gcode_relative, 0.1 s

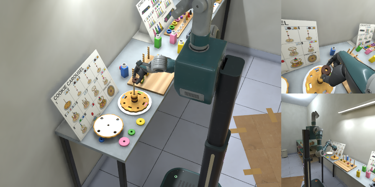R 409 -161 189, 32 28 -91, 66 -75 1, 19, tips 16 23 124, 16 70 125, 6 45 64, -10 43 57, -22 42 51. Base. Camera -202 1114 1530, 29 -63 -72, -92 -40 -2

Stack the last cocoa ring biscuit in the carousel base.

G91 G1 X1.4 Y1.2 Z0.0 A0.0 B0.0 C0.0 S4.4
